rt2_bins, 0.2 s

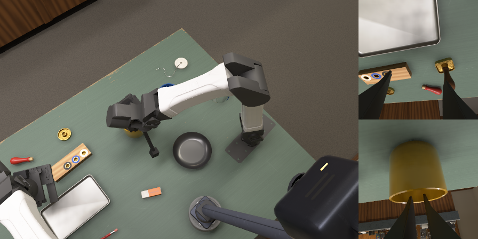R 367 -47 72, 69 -9 -72, 10 99 -3, 16. L 351 310 109, 34 -12 -93, 49 87 6, 75. Camera -41 150 1008, 29 -29 -91, -72 -70 0

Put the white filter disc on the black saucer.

0 133 109 142 129 129 122 201 128 128 128 128 128 128 0
